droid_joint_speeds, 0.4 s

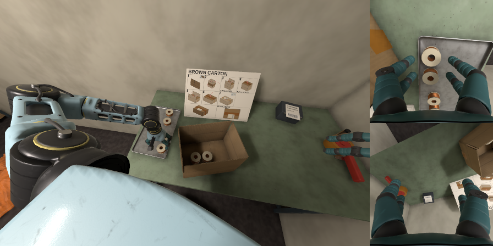R joints 124 79 -104 124 98 -89 -45, 428 -291 377, 27 7 -96, -2 100 6, 112, tips 18 -66 131, 19 67 131, -19 66 131, -19 -66 131. L joints 47 81 -84 129 61 -67 -16, 309 296 78, -1 0 -100, -35 94 0, 62, tips 19 39 131, 19 -39 131, -19 -39 131, -19 39 131. Torso joints 849. Base. Head 29 54. Camera 117 36 678, 50 29 -82, 49 -87 0

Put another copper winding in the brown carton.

[0.00, 0.00, 0.00, 0.00, 0.00, 0.00, 0.00, 0.00, 0.000, 0.000, 0.000, 0.000, 0.000, 0.000, 0.000, 0.000, 0.000, 0.000, 0.000, 0.000, 0.06, -0.03, -0.10, -0.04, -0.02, 0.04, 0.01, 0.44, 0.000, 0.000, 0.000, 0.000, 0.000, 0.000, 0.000, 0.000, 0.000, 0.000, 0.000, 0.000, 0.001, 0.000, 0.000, 0.000, 0.00, 0.00]
